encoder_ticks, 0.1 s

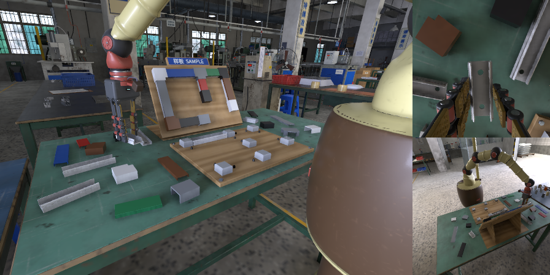R joints -22 48 21 60 0 49 15, 723 274 67, 1 0 -100, 11 -99 0, 35. Torso joints 287. Base. Camera 98 597 307, 61 -71 -36, -75 -66 2
1803,2599,2290,2735,2046,2606,2224,35,287,0,0,2048

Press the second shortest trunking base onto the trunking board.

1803,2516,2325,2820,2052,2574,2151,0,287,0,0,2048
